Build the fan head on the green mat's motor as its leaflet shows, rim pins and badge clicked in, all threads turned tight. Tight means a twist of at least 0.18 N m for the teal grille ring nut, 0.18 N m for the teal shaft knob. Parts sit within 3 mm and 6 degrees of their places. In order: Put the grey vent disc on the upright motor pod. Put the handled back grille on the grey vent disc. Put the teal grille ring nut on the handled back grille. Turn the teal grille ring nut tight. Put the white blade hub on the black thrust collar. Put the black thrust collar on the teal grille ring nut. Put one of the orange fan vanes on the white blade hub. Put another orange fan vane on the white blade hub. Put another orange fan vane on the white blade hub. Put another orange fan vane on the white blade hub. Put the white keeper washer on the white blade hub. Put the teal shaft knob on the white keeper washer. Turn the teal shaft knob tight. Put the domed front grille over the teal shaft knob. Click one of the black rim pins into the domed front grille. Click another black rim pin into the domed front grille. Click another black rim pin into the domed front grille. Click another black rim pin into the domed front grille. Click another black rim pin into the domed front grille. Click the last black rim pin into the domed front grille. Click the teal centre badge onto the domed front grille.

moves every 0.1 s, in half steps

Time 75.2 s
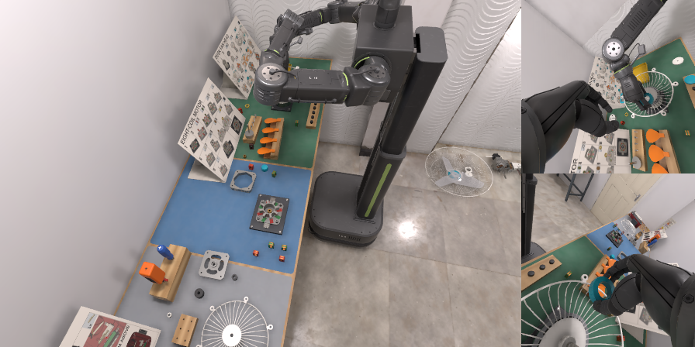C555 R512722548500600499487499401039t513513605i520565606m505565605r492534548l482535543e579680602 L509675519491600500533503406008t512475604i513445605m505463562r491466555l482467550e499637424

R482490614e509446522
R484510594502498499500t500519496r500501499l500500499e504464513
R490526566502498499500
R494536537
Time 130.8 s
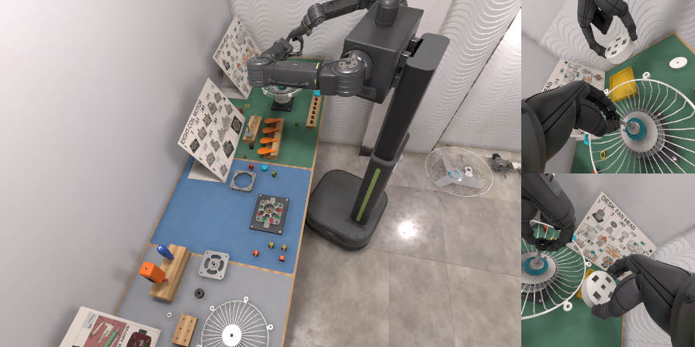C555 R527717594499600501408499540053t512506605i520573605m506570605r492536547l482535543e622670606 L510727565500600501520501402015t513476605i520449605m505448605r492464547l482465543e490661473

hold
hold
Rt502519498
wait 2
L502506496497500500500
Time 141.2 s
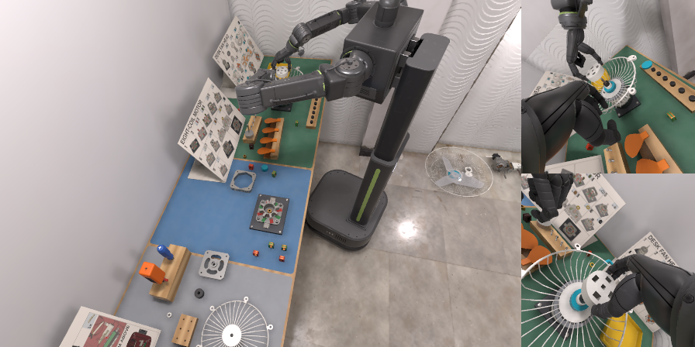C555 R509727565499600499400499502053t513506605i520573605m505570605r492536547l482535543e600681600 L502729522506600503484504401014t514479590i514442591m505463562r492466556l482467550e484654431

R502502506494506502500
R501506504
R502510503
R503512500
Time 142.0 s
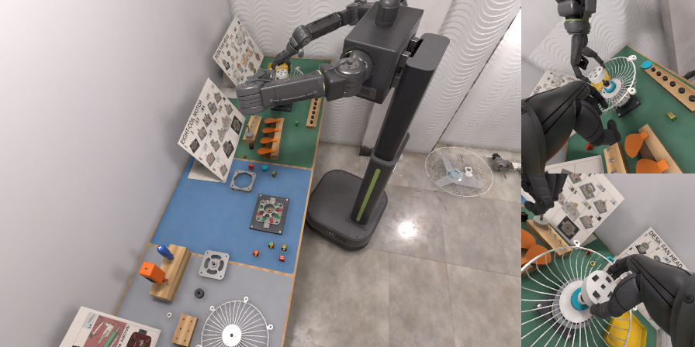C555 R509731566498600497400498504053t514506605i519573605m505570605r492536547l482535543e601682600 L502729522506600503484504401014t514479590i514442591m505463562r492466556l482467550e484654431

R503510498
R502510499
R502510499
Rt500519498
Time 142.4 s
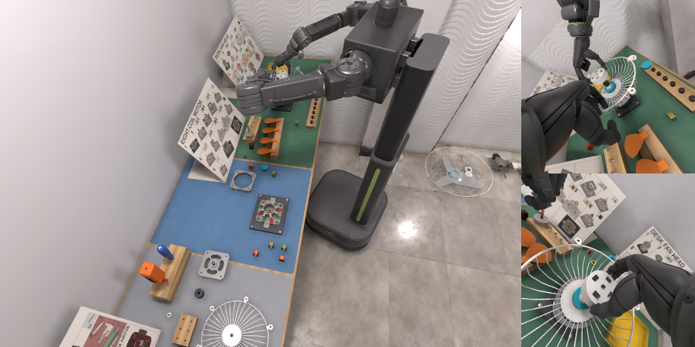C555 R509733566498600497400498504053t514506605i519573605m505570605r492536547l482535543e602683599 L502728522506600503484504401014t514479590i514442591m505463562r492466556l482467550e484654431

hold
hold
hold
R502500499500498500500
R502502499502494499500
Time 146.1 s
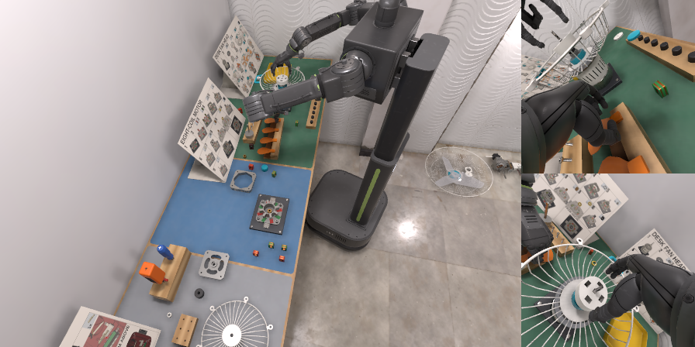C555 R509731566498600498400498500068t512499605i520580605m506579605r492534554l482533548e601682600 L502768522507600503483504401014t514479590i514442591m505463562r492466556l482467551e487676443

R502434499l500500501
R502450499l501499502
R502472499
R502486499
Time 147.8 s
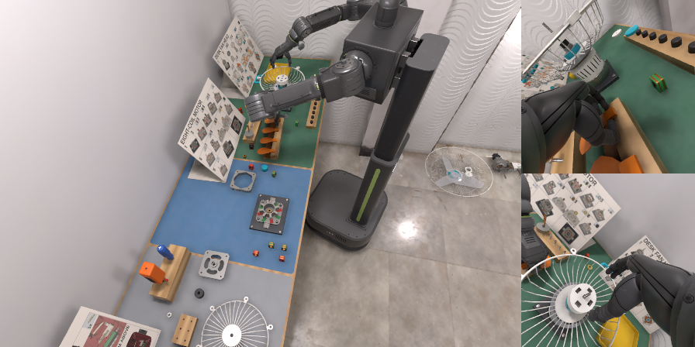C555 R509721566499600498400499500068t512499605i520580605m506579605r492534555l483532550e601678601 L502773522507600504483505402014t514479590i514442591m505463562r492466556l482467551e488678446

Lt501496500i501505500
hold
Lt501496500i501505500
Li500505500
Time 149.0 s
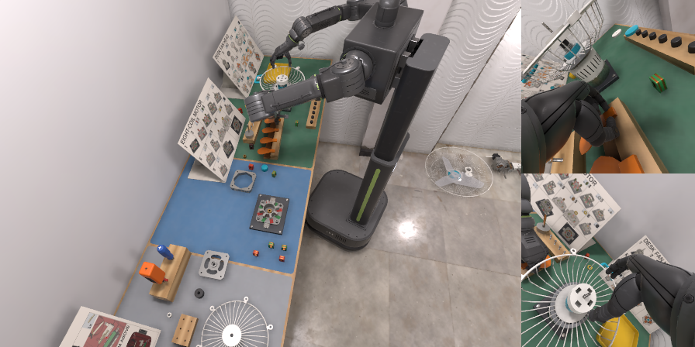C555 R509721566499600498400499500068t512499605i520580605m506579605r492534555l483532550e601678601 L502773522507600504483505402006t515474590i515450591m505463557r492467552l483467547e488678446

Lm500500497r500500498l500500498
hold
Lm500500498r500500498l500500498
Lm500500498r500500498
R508494504 L503494498
R518486514 L503486498
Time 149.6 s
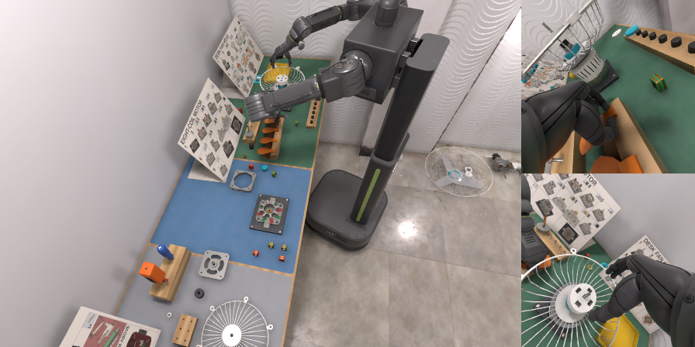C555 R509721566499600498400499500068t512499605i520580605m506579605r492534555l483532550e601678602 L502773522507600504483505402006t515474590i515450591m505463554r492467549l482467544e488678445

R533472533500498500500 L502476499m500499499r500499499l500499499
R552460551502498499500e558460522 L503468498
R563450563502496499500 L504454499
R566448568503496498500 L504438499
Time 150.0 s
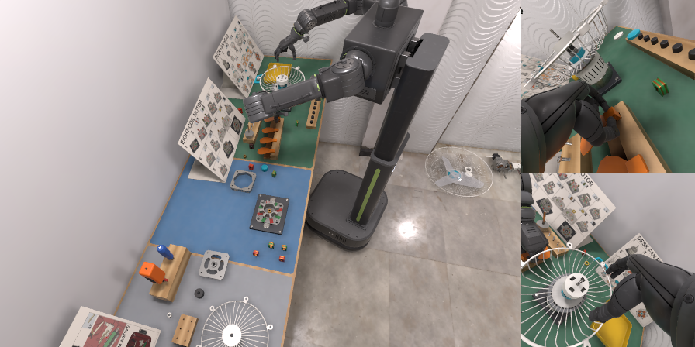C555 R516715574499600499400499499068t512499605i520580605m506579605r492534555l483532550e610672605 L502768522507600504483505401006t515474590i515450591m505462553r492466548l482466544e487676443

R559454561 L504416499r499499499l500499499
R546464546502498499500 L504398499
R530476528502498499500 L504384499e486428473
L504374502e486418478
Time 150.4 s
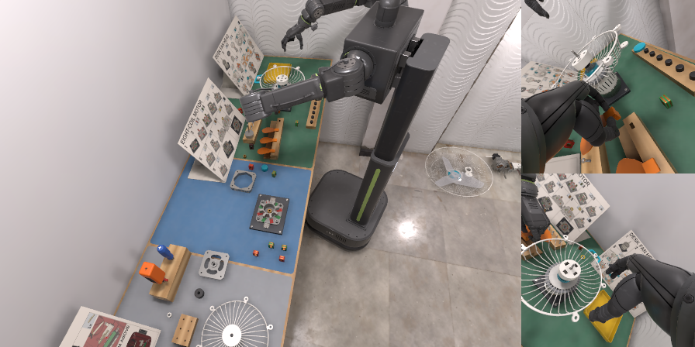C555 R525709583499600500400499498068t512499605i520580605m506579605r492534555l483532550e620667607 L502752522506600504484505401006t515474590i515450591m505462553r491465548l482465543e485667437

R507494503 L505376514e489420491
L505384534500502500500r500499499e491430511
L506404563500504500500e493448545
L506428590498506501500
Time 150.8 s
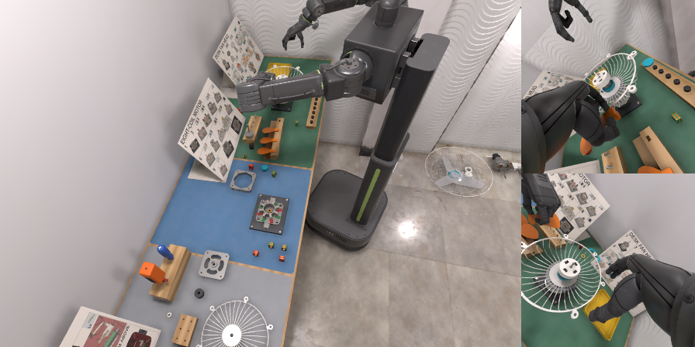C555 R525708583500600500400500497068t512499605i520580605m506579605r492534555l483532550e621666607 L502732527506600504483505402006t515474590i515450591m505462553r491464547l482465543e483655438

L506456611498506501500
L507478623
L508490627501504502500
L508498627501506502500
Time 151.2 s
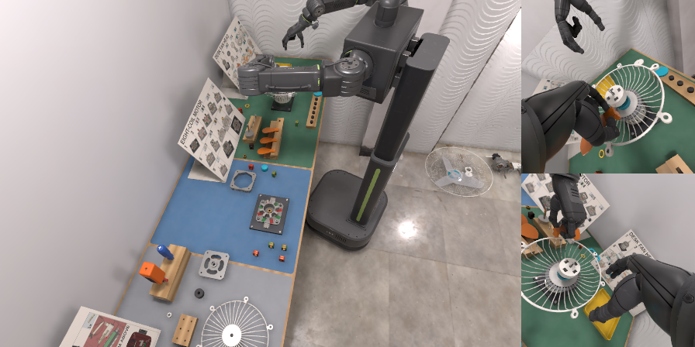C555 R526708584500600500400500497068t512499605i520580605m506579605r492534555l483532550e621666607 L503727544506600502480503402006t515474590i515450591m505462553r491464547l482465543e484655456

L506506614502506503500
L504524591e531536591
L503536562
L502542533502500503500
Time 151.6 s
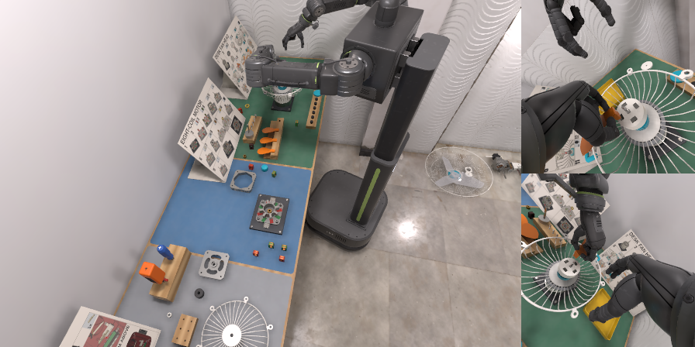C555 R526709584500600500400500497068t512499605i520580605m506579605r492534555l483532550e621666607 L504729563505600502477503403006t515474590i515450591m505462553r491464547l482465543e489660472

L499536513
hold
L500510497
R500498497
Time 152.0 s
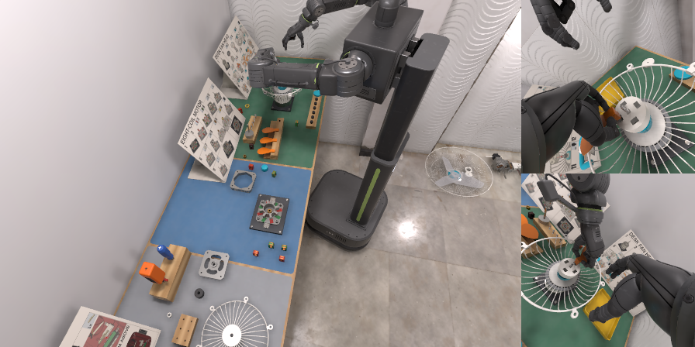C555 R526708583500600500400500497068t512499605i520580605m506579605r492534555l483532550e621666607 L503735566504600503477504403006t515474590i515450591m505462553r491464547l482465543e490663474

hold
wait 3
L499498496
R501498494
L499498496
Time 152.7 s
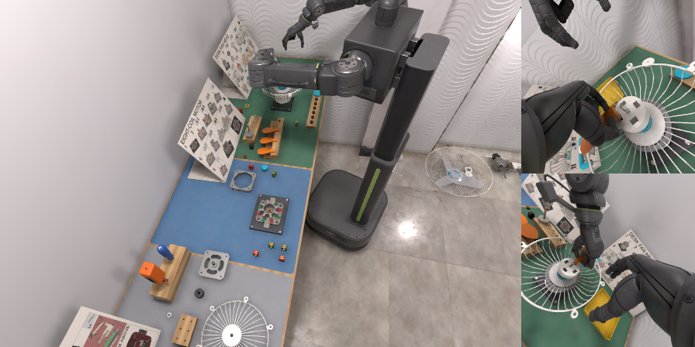C555 R526708584500600500400500497068t512499605i520580605m506579605r492534555l483532550e621666607 L503735566504600503477504403006t515474590i515450591m505462553r491464547l482465543e490663474

R499498496
hold
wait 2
L502498496
L502500496500498503500
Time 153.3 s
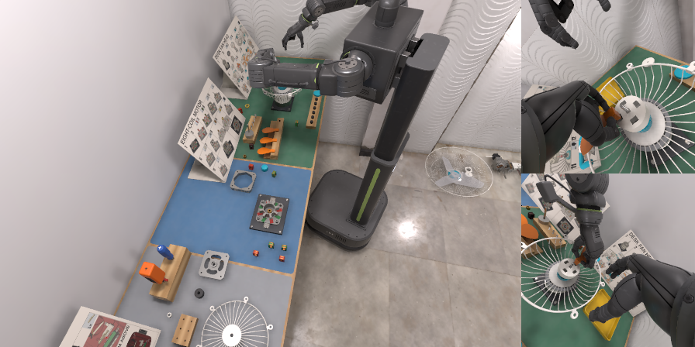C555 R525708583500600500400500497068t512499605i520580605m506579605r492534555l483532550e621666607 L503735566504600503477504403006t515474590i515450591m505462553r491464547l482465543e490663474

L502502496500496507500
L502504496500494507500
L502506496500496507500
L502508496
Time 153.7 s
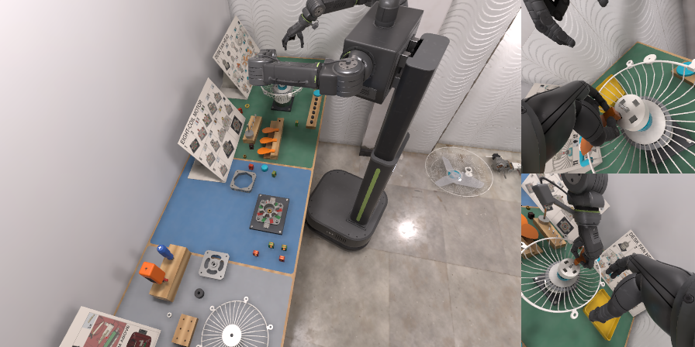C555 R525708583500600500400500497068t512499605i520580605m506579605r492534555l483532550e621666607 L503736566500600503479503402006t515474590i515450591m505462553r491464547l482465543e490661475

L502510496500498503500
L502510496
L502510496
L502510496
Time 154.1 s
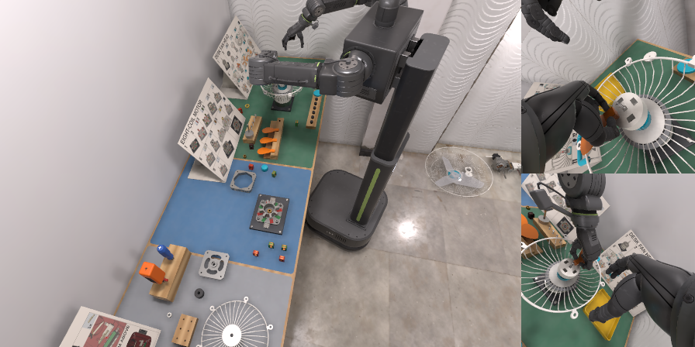C555 R525708583500600500400500497068t512499605i520580605m506579605r492534555l483532550e621666607 L503738566499600502480502402006t515474590i515450591m505462553r491464547l482465543e491662476

L502510496
L500510497
L500510497
hold
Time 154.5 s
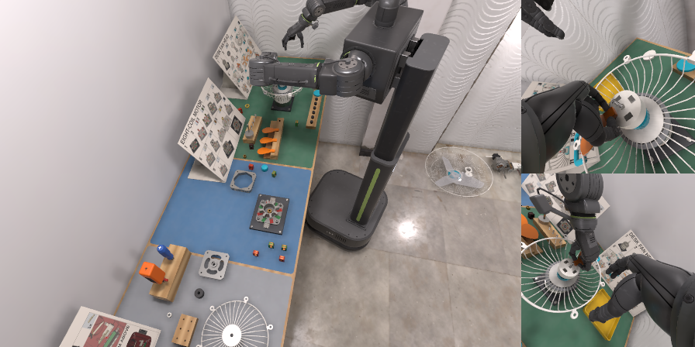C555 R525708583500600500400500497068t512499605i520580605m506579605r492534555l483532550e621666607 L503740566499600502480502402006t515474590i515450591m505462553r491464547l482465543e491663476

hold
hold
Lt500494497i501506497
Lt500498499i500502499
Lt500501500i500499500
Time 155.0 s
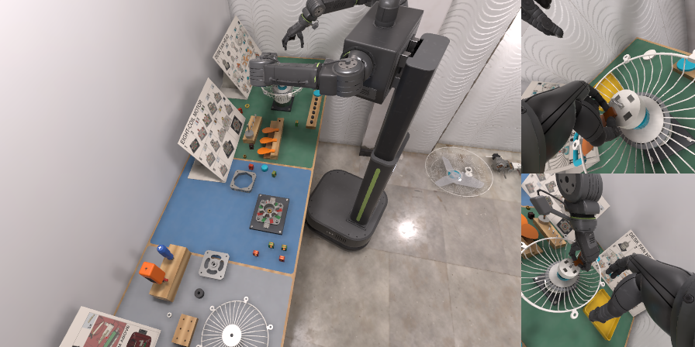C555 R525708583500600500400500497068t512499605i520580605m506579605r492534555l483532550e621666607 L503740566499600502480502402006t515474590i515450591m505462553r491464547l482465543e491664476

Lt500502500
Lt500503500i500498500
Lt500503500i500497500
Lt500503500i500496500
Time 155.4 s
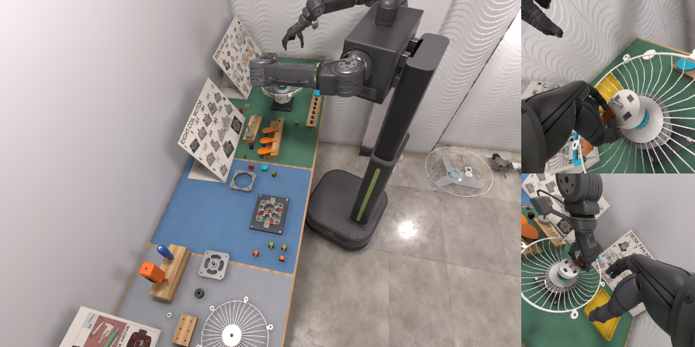C555 R525708583500600500400500497068t512499605i520580605m506579605r492534555l483532550e621666607 L503740566499600502480502402011t515478590i515447591m505462553r491464547l482465543e491664476

Lt500501500
L502498496i500499500
Lt500499500
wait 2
L502496496i499499500m500501503r500500501l500501502
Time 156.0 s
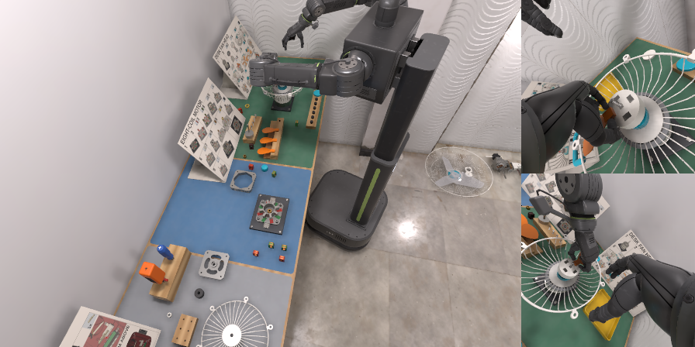C555 R525708583500600500400500497068t512499605i520580605m506579605r492534555l483532550e621666607 L503740566499600502480502402012t515478590i515445591m505462553r491464547l482465543e491664476

L502484496m500501506r500501503
L502468496m500501506r500503504l500502505
L502446496i500499500m500500505r500501505l500500503e493468493
L500428490500500497500m500500504l501500502e489454488
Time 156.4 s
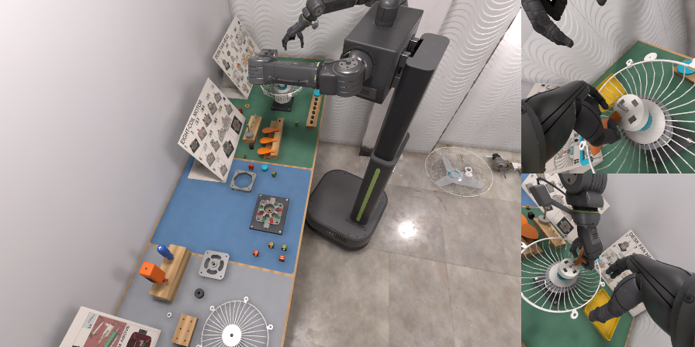C555 R525708583500600500400500497068t512499605i520580605m506579605r492534555l483532550e621666607 L503734566499600503480502402012t515478590i514444591m505463560r492466552l481467547e490661475

L499422471498500494500r500500503l501500501
L499428447497500490500t500501500i500498500r500500502l500500501
L495442415498500484500r500500502l500500501
L491458388498500480500r500500502l500500501
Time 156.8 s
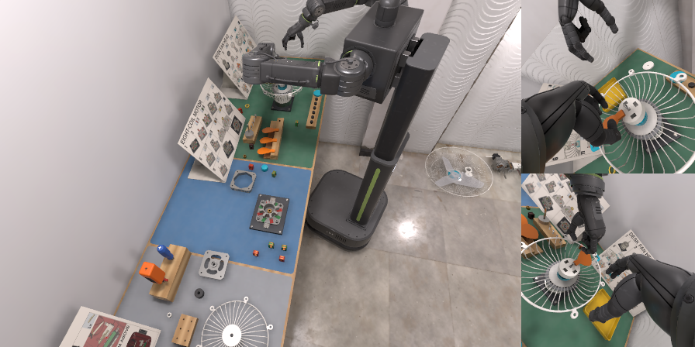C555 R525708584500600500400500497068t512499605i520580605m506579605r492534555l483532550e621666607 L503723557505600502480503402013t514479590i514442591m505464562r492466554l482466548e487653467

L491480371497500475500l500500501
L492500365496498474500l500500501e484520371
L494528371496498474500l500500501e494534386
L494554379494500475500e503550399
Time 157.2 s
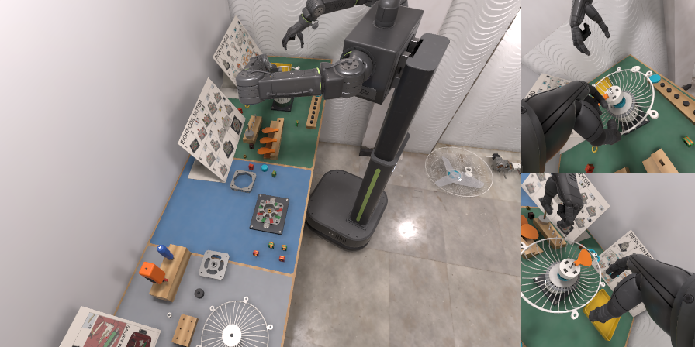C555 R525708583500600500400500497068t512499605i520580605m506579605r492534555l483532550e621666607 L502724535519598501482504402014t515479590i514442591m505464562r492466555l482467549e483655445

L494580393495500476500e510558414
L494596403495500479500e516568429
L496604412497500482500e519570442
L495608415497500485500e524572451
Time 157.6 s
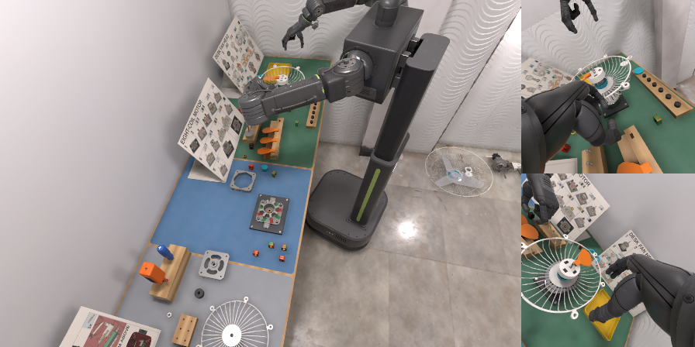C555 R525708583500600500400500497068t512499605i520580605m506579605r492534555l483532550e621666607 L501740519531595498482504402014t514479590i514442591m505464562r492466555l482467549e485666431

L495610417497498485500e525568460
L495608422497498485500
L497604438499498488500
L500596456499500491500
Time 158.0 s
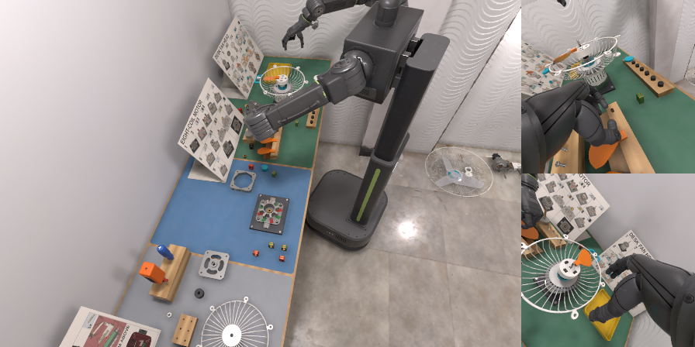C555 R525708583500600500400500497068t512499605i520580605m506579605r492534555l483532550e621666607 L500756508538592498483504401014t515479590i514442591m505464562r492466555l482467549e490677425

L500580476
L502560489
L502534496
hold
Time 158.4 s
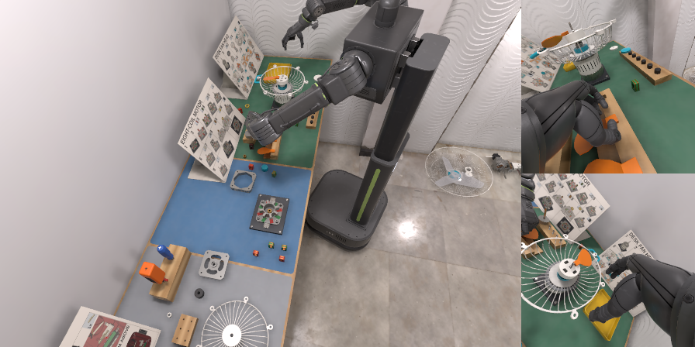C555 R525708583500600500400500497068t512499605i520580605m506579605r492534555l483532550e620666607 L500768505541591497483504402014t515479590i514442591m505464562r492466555l482467549e493685426

hold
hold
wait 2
L501498502
hold
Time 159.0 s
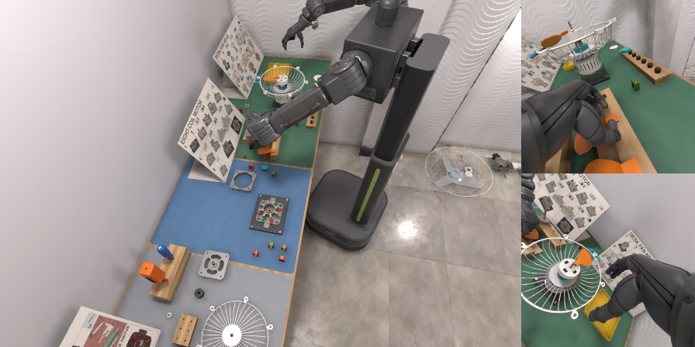C555 R525708583500600500400500497068t512499605i520580605m506579605r492534555l483532550e620666607 L500768505540591497483504401014t515479590i514442591m505464562r492466555l482467549e493685426

hold
hold
L500508500
L500516500501498502500
L503520500
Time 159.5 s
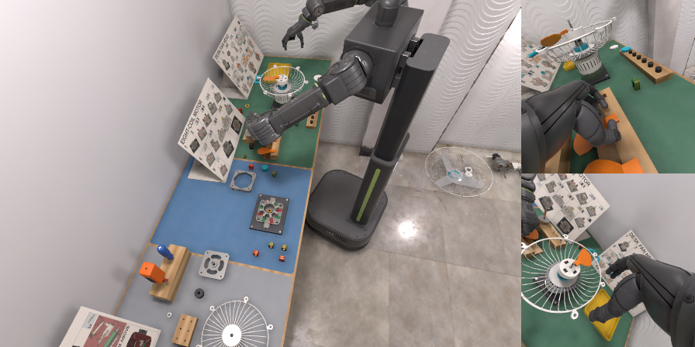C555 R525708583500600500400500497068t512499605i520580605m506579605r492534555l483532550e620666607 L500769505540592497483504401014t515479590i514442591m505464562r492466555l482467549e493686427

L502520499
L502516499
L502514499
hold
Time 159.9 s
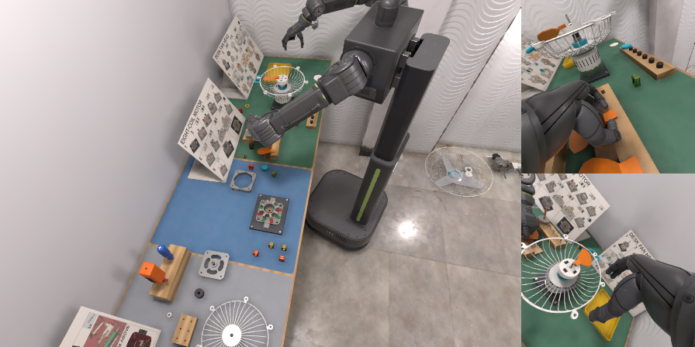C555 R525708583500600500400500497068t512499605i520580605m506579605r492534555l483532550e620666607 L500772505540592498484504401014t515479590i514442591m505464562r492466555l482467549e494688428

L502504499
hold
Lt500498500i500503500l501501501
Lt500495500i500505500
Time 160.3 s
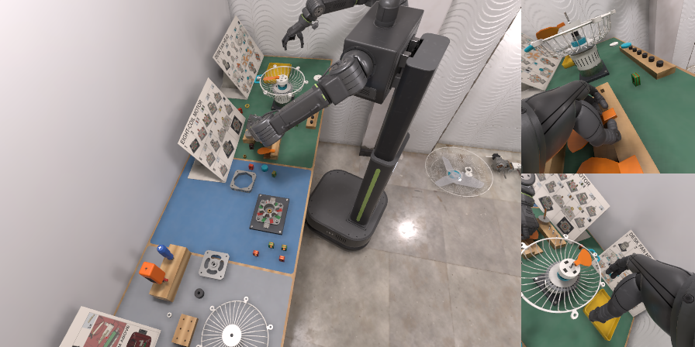C555 R525708583500600500400500497068t512499605i520580605m506579605r492534555l483532550e620666607 L500773505540592498484504401012t515478590i514443591m505464562r492466555l482467550e494689428

hold
Li501505500
Li501505500
Lt500504500i501505500
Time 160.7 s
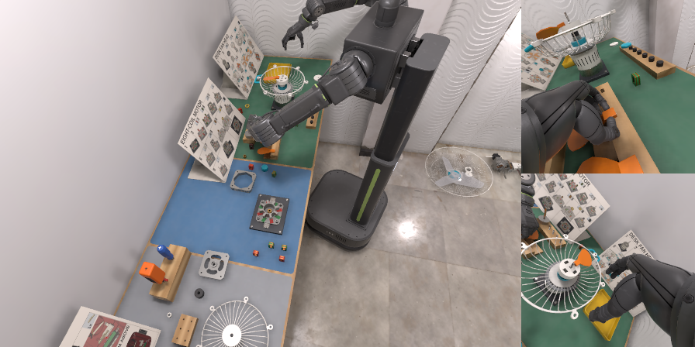C555 R525708583500600500400500497068t512499605i520580605m506579605r492534555l483532550e620666607 L500773505540592498484504401006t515474590i515448592m505464562r492466555l482468550e494689428

Lt500502500i500501499
Lt500497499i500503498m500500499r500500499l500499499
Lt500493497i501506496m500500497r500500497l500500498
Lt500492497
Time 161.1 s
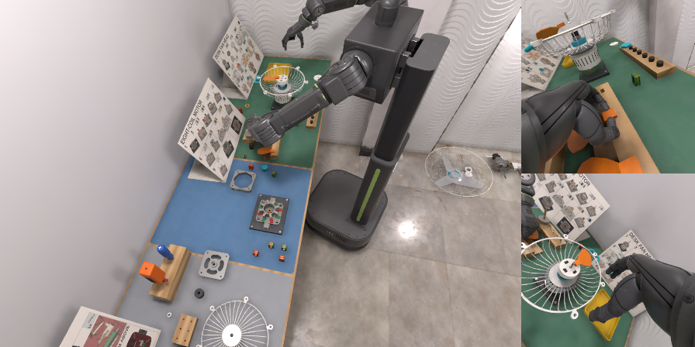C555 R525708583500600500400500497068t512499605i520580605m506579605r492534555l483532550e620666607 L500773505540592498484504401006t515475590i515450591m505463560r492466554l482467549e494689428

Lt501492497i502508496m500500497l501500498
Lm500500497r500500498l501500498
Lr500500498
Lm500500497r500500498l500500498
Lr500500498l500500498
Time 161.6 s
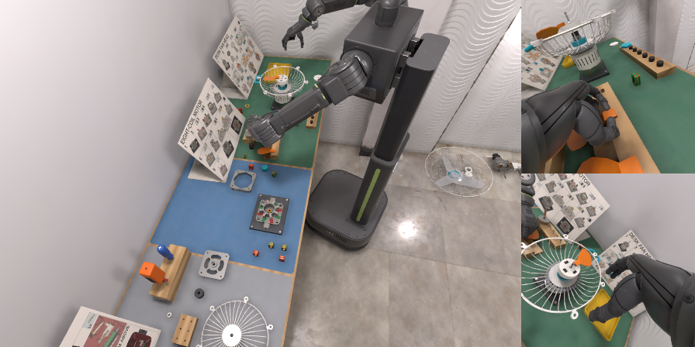C555 R525708583500600500400500497068t512499605i520580605m506579605r492534555l483532550e620666607 L500773505540592498484504401005t515474590i516450591m505463556r492466551l483467546e494689428

hold
Lm500500498r500500498l500500498
L502494499
L502486499e493488500
L502476499m500499499r500499499l500499499e490482497
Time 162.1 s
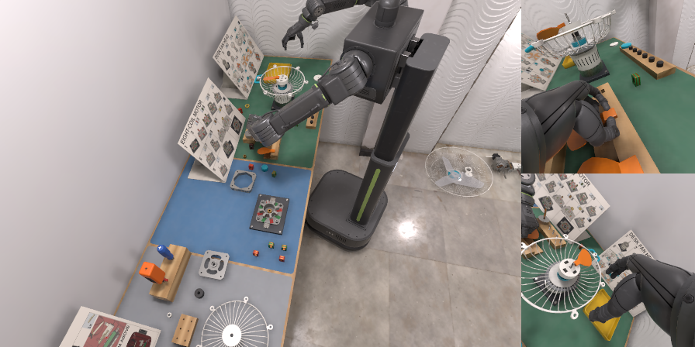C555 R525708583500600500400500497068t512499605i520580605m506579605r492534555l483532550e620666607 L500772505540592498484504401005t515474590i516450591m505463554r492467549l482467544e494688428

L503472498e489478495
L502460499
L503446498
L502424499m500500499r500499499l500499499
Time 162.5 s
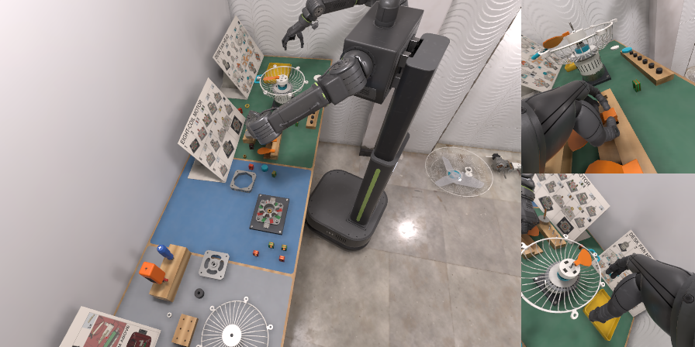C555 R525708583500600500400500497068t512499605i520580605m506579605r492534555l483532550e620666607 L500766505539592498484504401006t515474590i516450591m505462553r492466548l482466543e492683426

L502408499
L502398499
L502394499e487440475
L502406499i500508496r499499499e490448480
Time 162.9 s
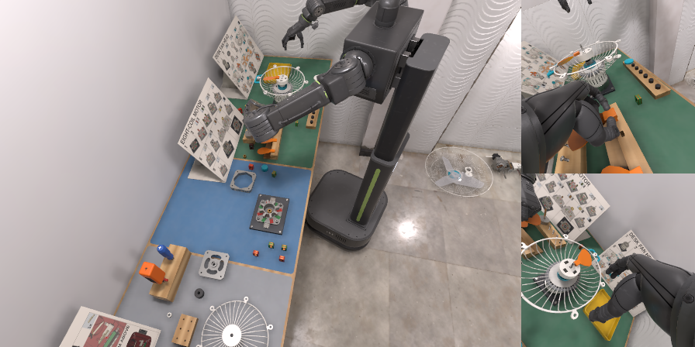C555 R525708583500600500400500497068t512499605i520580605m506579605r492534555l483532550e620666607 L500750505539592498484504401006t515474590i516450591m505462552r492465547l482465543e490674421

L502426499e494460485
L504452499
hold
L502490499
